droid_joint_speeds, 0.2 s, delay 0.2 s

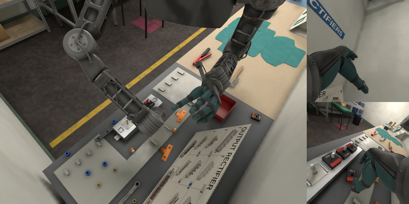R joints 61 13 -103 76 101 -82 -108, 336 -28 47, -2 -13 -99, -99 14 0, 34, tips 15 13 110, 15 81 111, 6 44 74, -10 40 66. L joints -25 3 -15 134 35 0 4, 460 93 395, 77 -61 -15, -50 -44 -75, 96, tips 15 12 123, 21 -106 124, 4 -106 125, -13 -107 122. Torso joints 487. Base. Camera 745 87 805, -56 -16 -81, -30 95 3

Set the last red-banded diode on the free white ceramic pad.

[-0.06, -0.10, -0.04, -0.16, -0.05, -0.04, -0.19, 0.65, 0.000, 0.000, 0.000, 0.000, 0.000, 0.000, 0.000, 0.000, 0.000, 0.000, 0.000, 0.000, 0.00, 0.00, 0.00, 0.00, 0.00, 0.00, 0.00, 0.00, 0.000, 0.000, 0.000, 0.000, 0.000, 0.000, 0.000, 0.000, 0.000, 0.000, 0.000, 0.000, 0.000, 0.000, 0.000, 0.00]
